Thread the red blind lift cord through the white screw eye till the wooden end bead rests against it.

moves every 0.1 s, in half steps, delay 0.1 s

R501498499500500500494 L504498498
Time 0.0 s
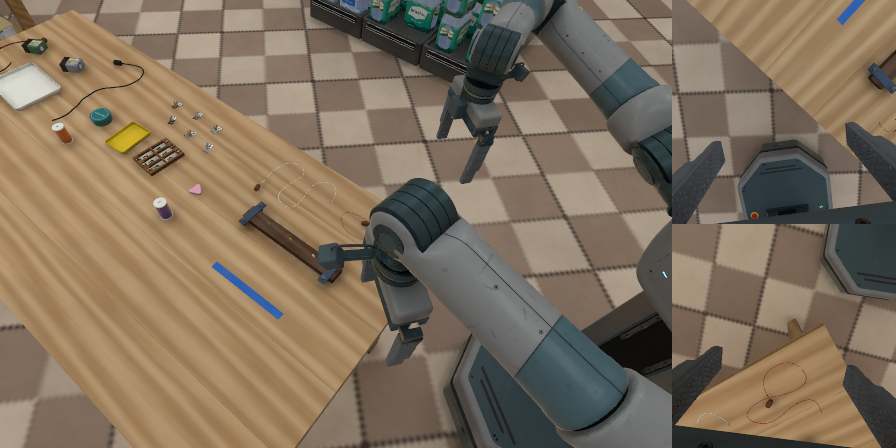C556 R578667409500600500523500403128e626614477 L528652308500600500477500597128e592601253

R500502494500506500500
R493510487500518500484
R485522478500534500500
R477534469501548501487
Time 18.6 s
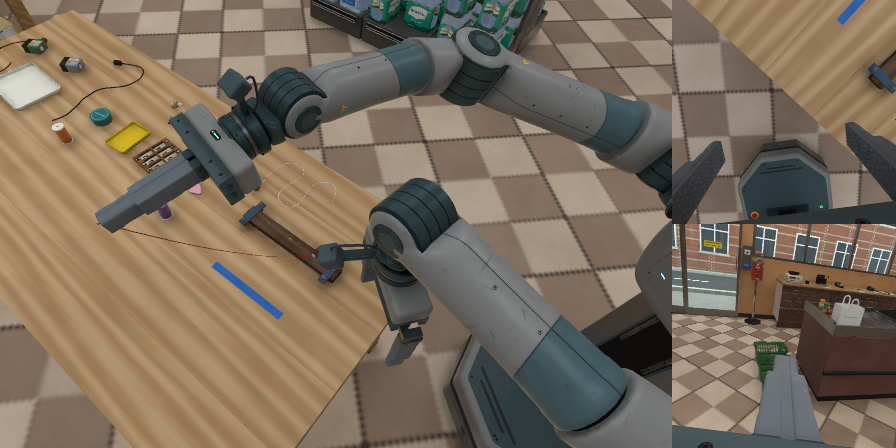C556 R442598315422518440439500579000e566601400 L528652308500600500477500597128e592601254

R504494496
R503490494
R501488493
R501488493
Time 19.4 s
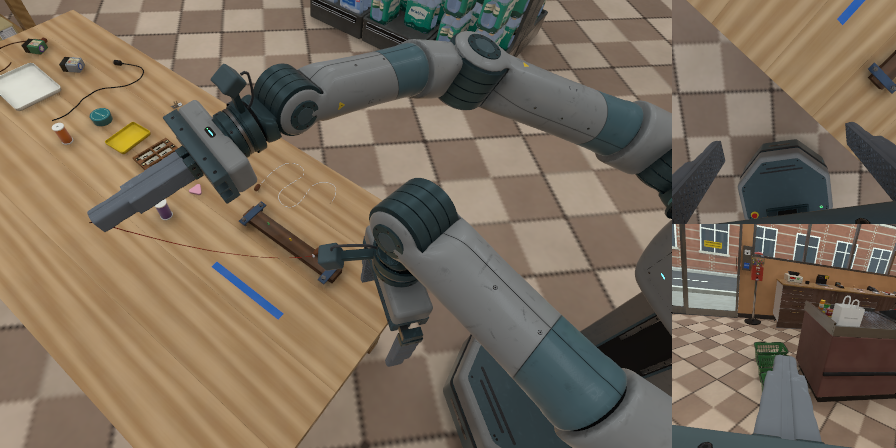C556 R440596314422518440439500579000e566601397 L528652308500600500477500597128e592601254

R501486493
R501488493
R501486493
R501486493
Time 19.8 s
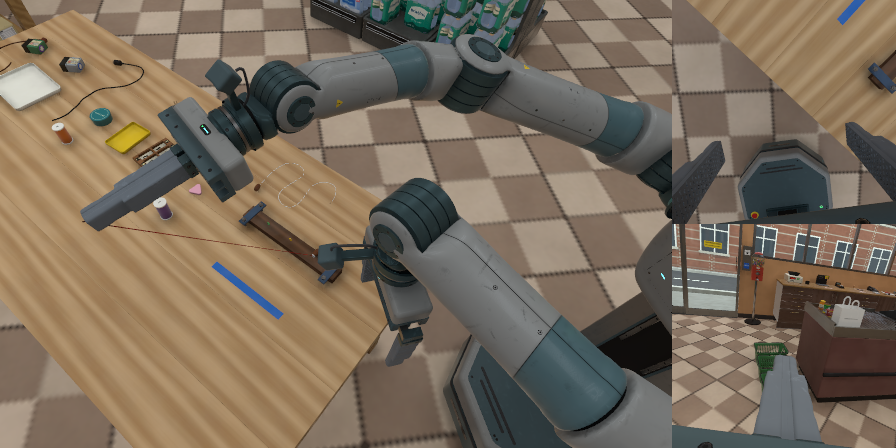C556 R440595313422518440439500579000e565601394 L528652308500600500477500597128e592601254

hold
R507498498
hold
hold
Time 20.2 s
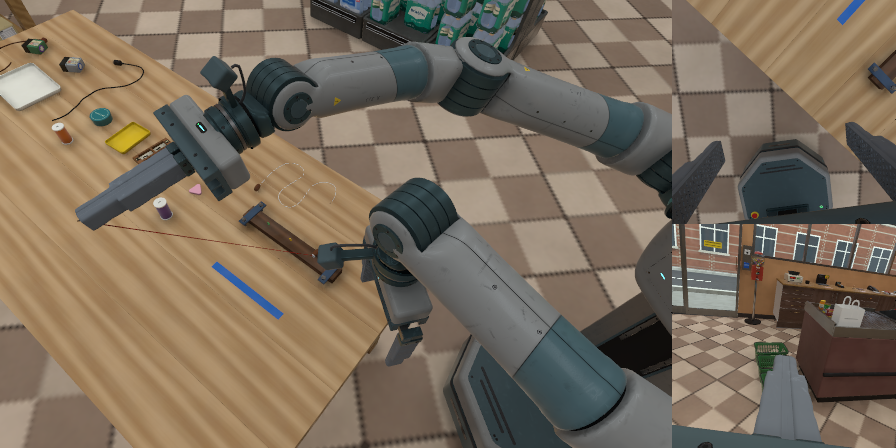C556 R439594312422518440439500579000e565601393 L528652308500600500477500597128e592601254

hold
hold
hold
R506518497501502499500
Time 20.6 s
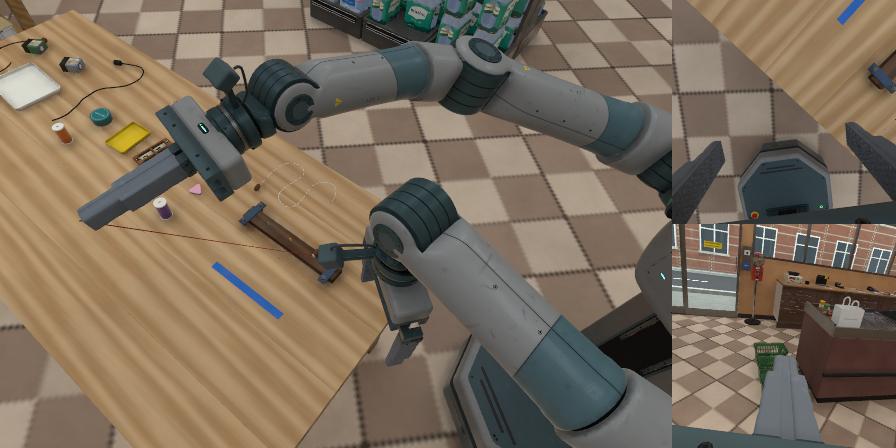C556 R439594313422518440439500579000e565601394 L528652308500600500477500597128e592601253

R506544497503502497500
R506580497506502494500
R504608496507500490500
R503626497508500489500
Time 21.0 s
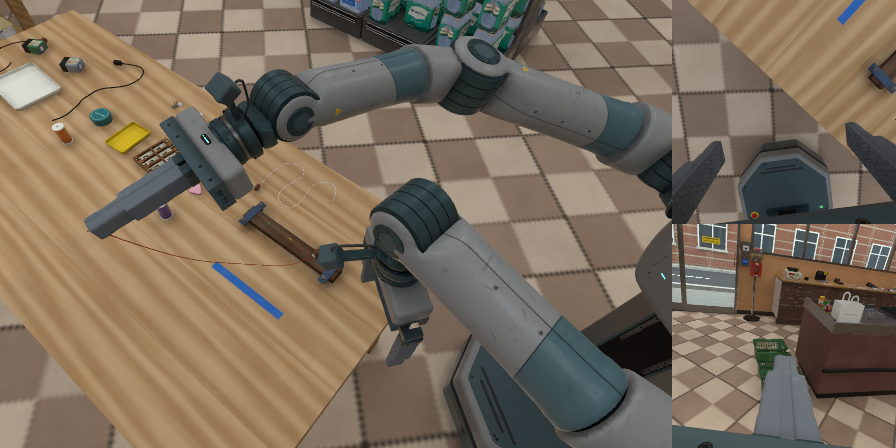C556 R439600312422520441440500580000e565602395 L528652308500600500477500597128e592601253

R503634497508502489500
R504634498508502489500
R506636497510502487500
R507636498510502487500
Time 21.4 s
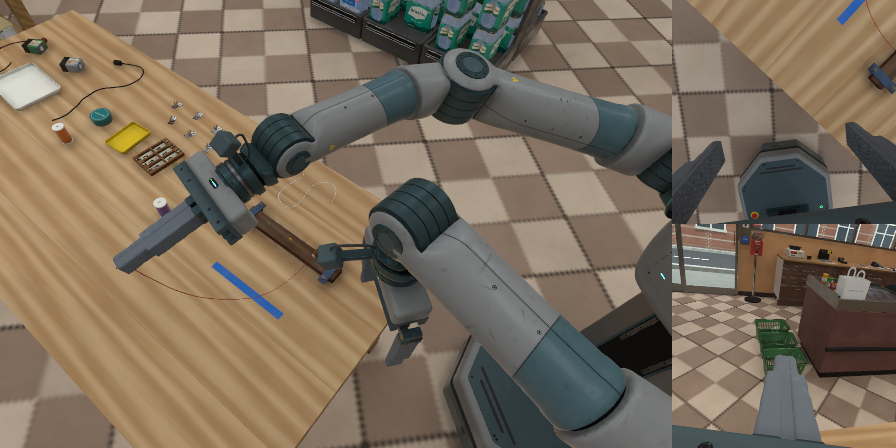C556 R439623312423528443440500580000e563609396 L528652308500600500477500597128e592601254

R508636500510502487500
R511636503511502486500
R513634504511502486500
R516634507511502486500
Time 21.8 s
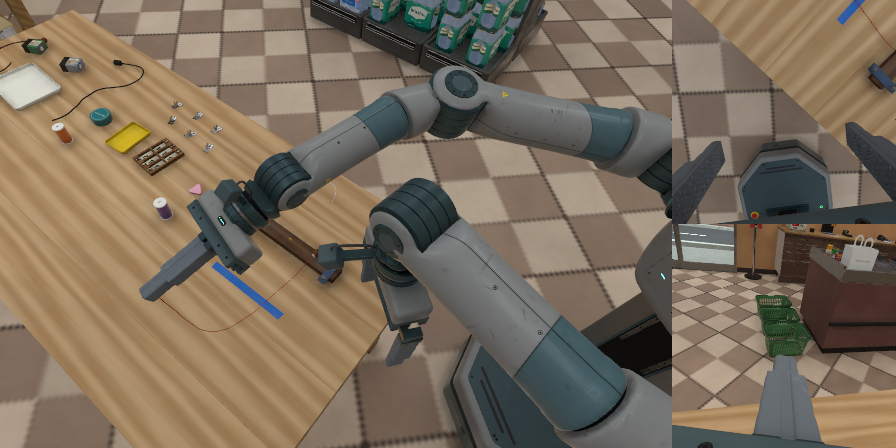C556 R439647312425537445441501581000e562617395 L528652308500600500477500597128e592601254

R516634510510502487500e493554482
R519634512510502487500
R522634515511502486500
R526634516512502484500
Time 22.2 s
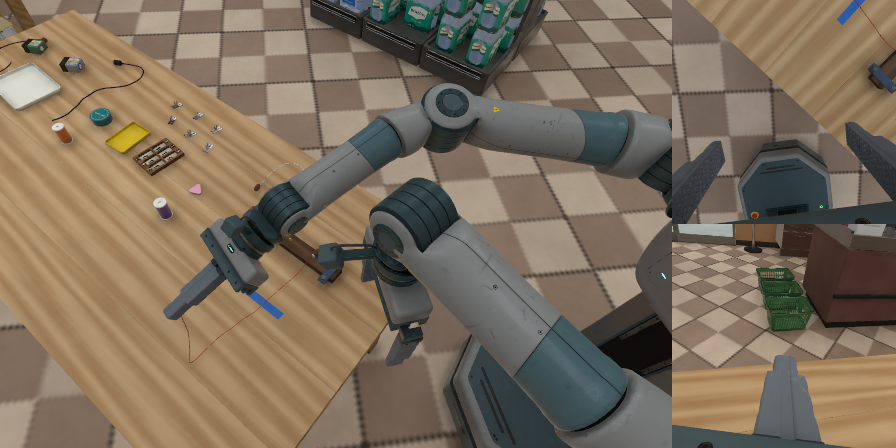C556 R440670314428546448442501581000e561625394 L528652308500600500477500597128e592601253

R526630516512502484500
R526624516512502484500
R522612515511502486500
R519594512508502489500
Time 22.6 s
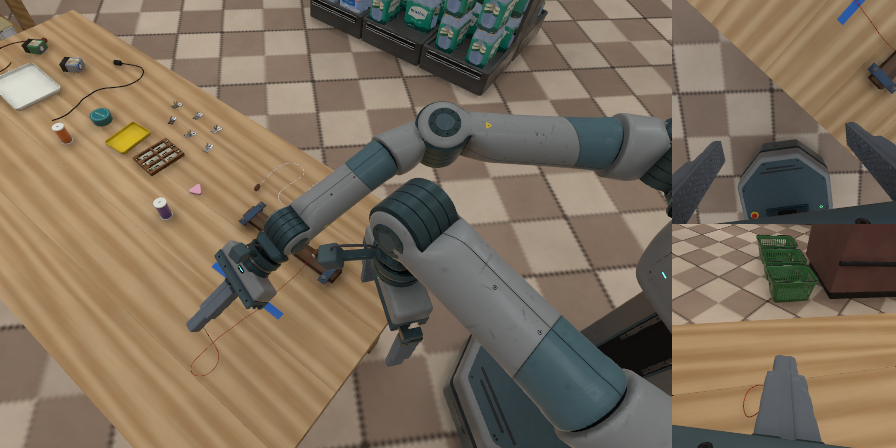C556 R444693317432556452443500582000e561634392 L528652308500600500477500597128e592601253

R516580510
R514568505
R511564505
R510558504
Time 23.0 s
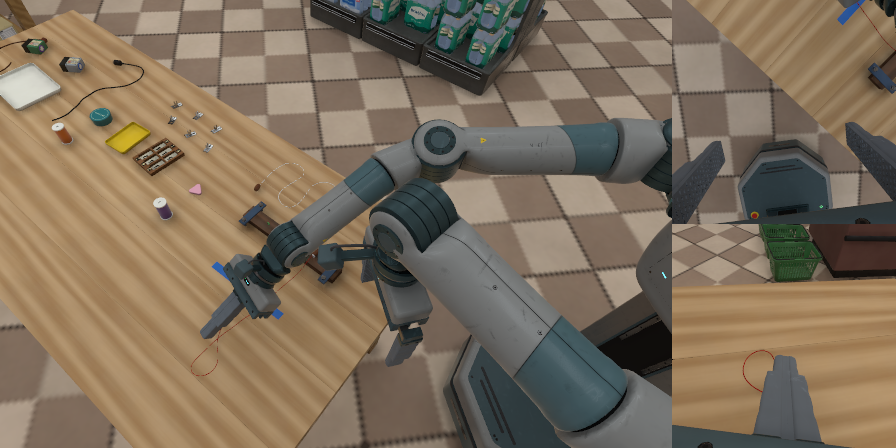C556 R446709319435561455443501582000e561643389 L528652308500600500477500597128e592601253

R507550501
R506528500
R507512498
hold
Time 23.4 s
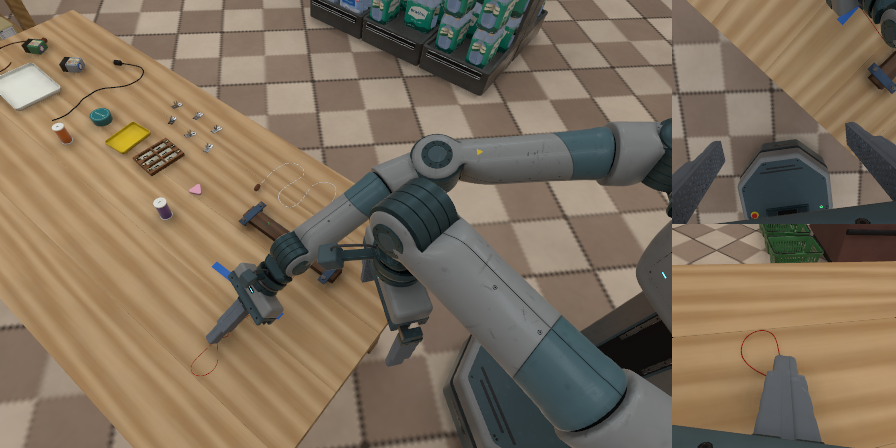C556 R446718320435561455443501582000e562649387 L528652308500600500477500597128e592601253

hold
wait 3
R507494498
hold
hold
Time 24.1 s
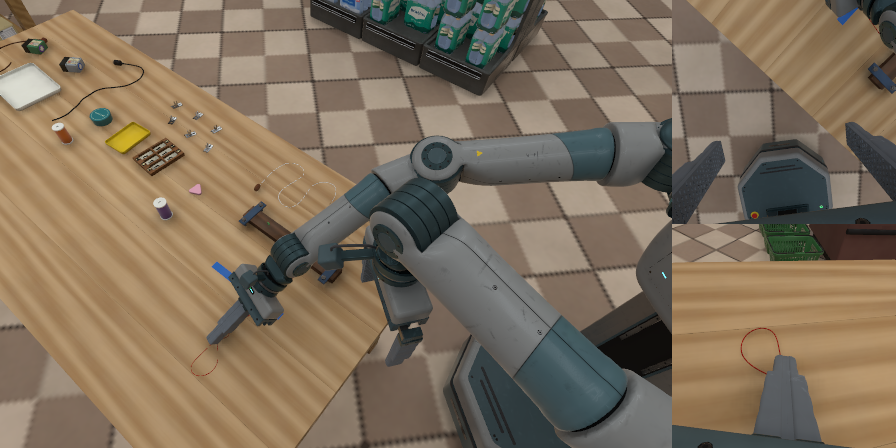C556 R446719320435561455443501582000e562650387 L528652308500600500477500597128e592601253

hold
R506496500501500501530
hold
hold
hold
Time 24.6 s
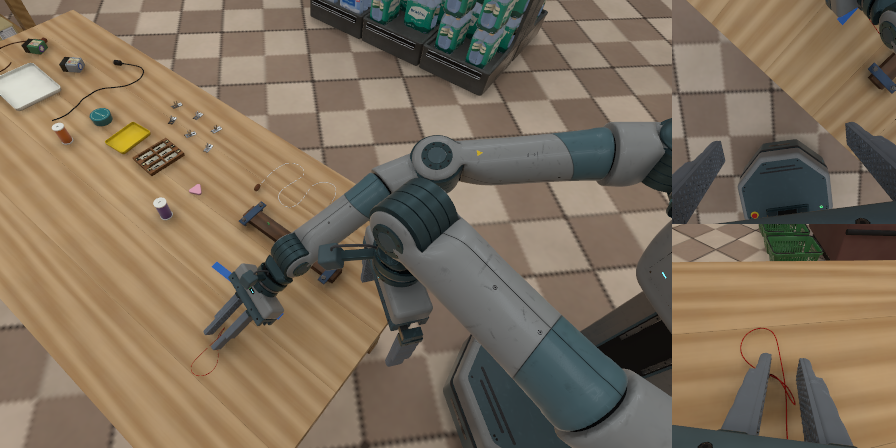C556 R446719320435561455443500582030e562649387 L528652308500600500477500597128e592601253

R507492498500500500506
R507476498501500499500
R510456501501500499508
R517428508
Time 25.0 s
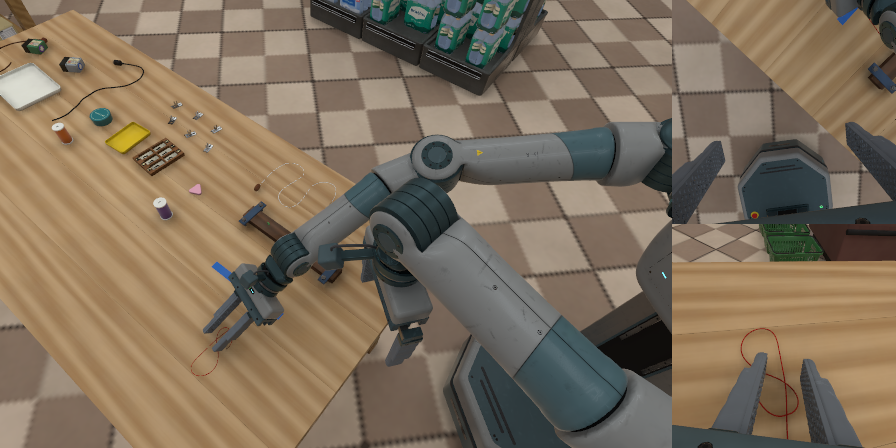C556 R446718320435561455443500582036e562649388 L528652308500600500477500597128e592601253

R529410516500500500508
R540398525e500398564
R553396529500500500505e506392566
R554402530501500499500e514406566
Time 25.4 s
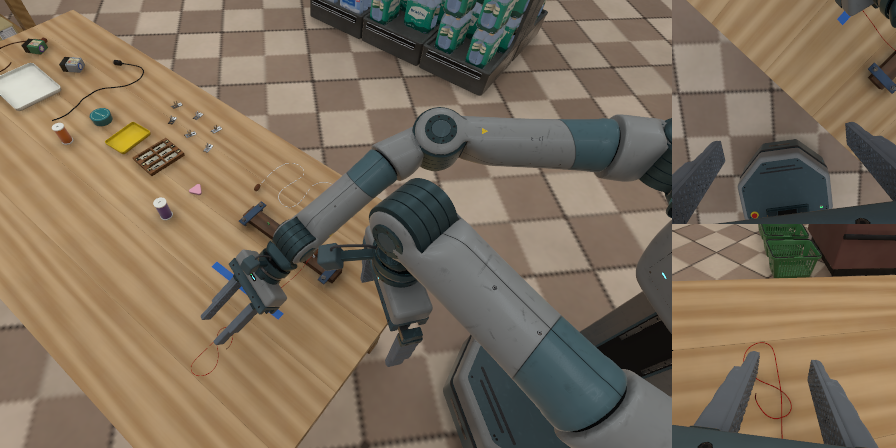C556 R449705322435561455443500582052e562635396 L528652308500600500477500597128e592601253

R553410529501500499503e517424560
R544428523
R533448515
R520470508
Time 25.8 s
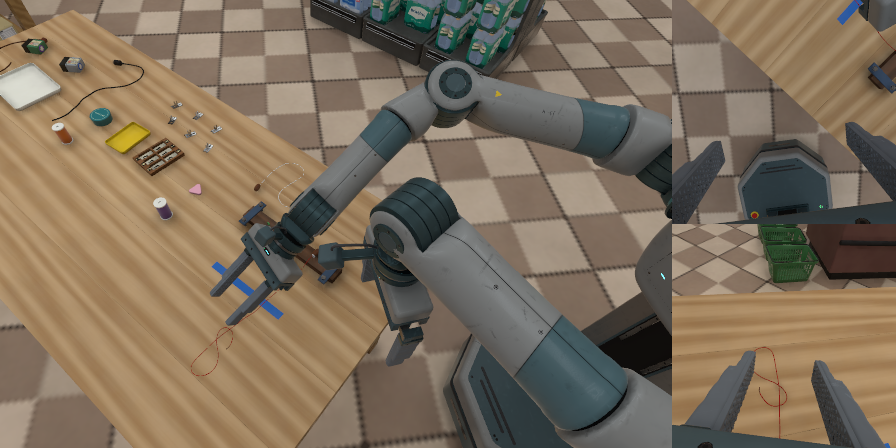C556 R457689327435561456444499583060e564620407 L528652308500600500477500597128e592601254

hold
hold
hold
hold
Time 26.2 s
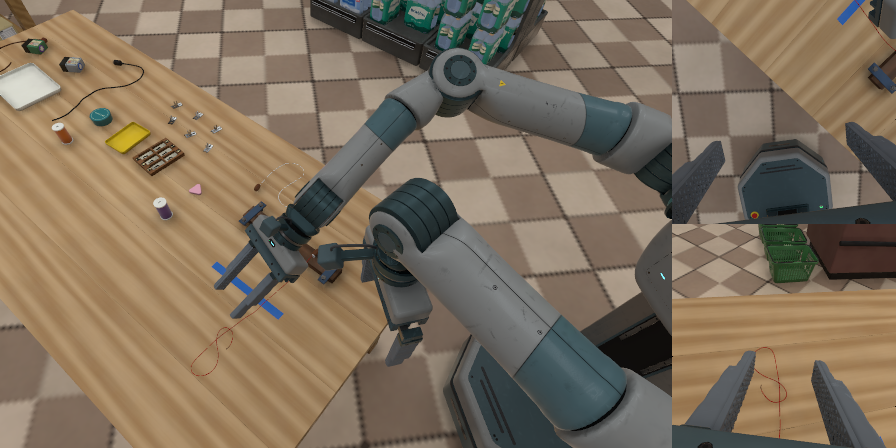C556 R459686328435562456443500582060e565617410 L528652308500600500477500597128e592601254

hold
hold
R504500498
hold
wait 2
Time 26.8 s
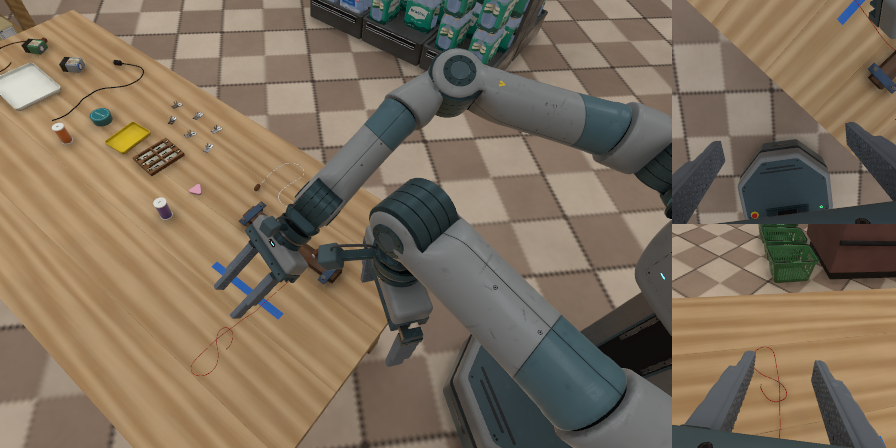C556 R459686328435562456443500582060e565617410 L528652308500600500477500597128e592601254

R504496498
hold
hold
hold
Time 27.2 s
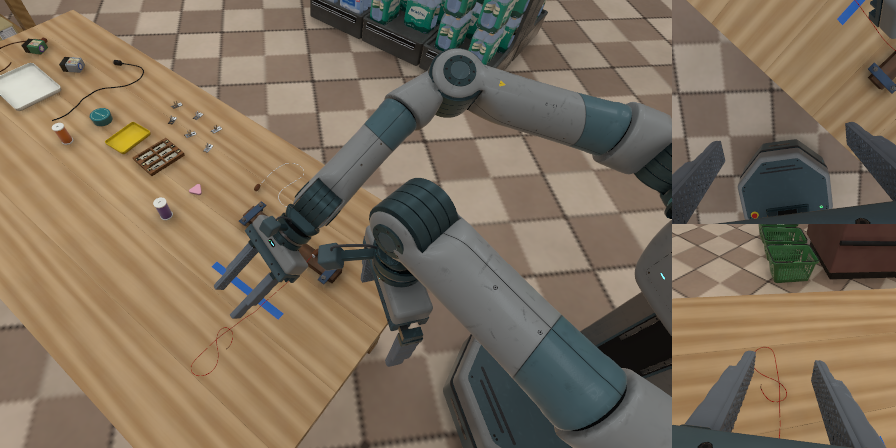C556 R459686328435562456443500582060e565617410 L528652308500600500477500597128e592601254

hold
hold
hold
hold
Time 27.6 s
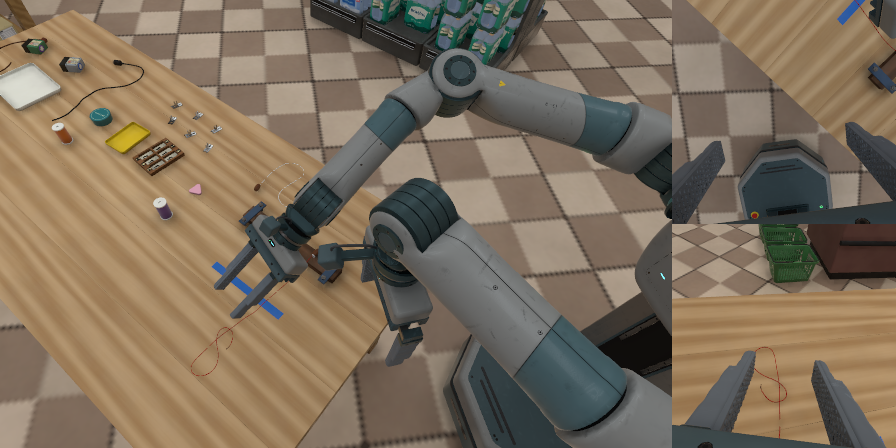C556 R459686328435562456443500582060e565617410 L528652308500600500477500597128e592601254

done
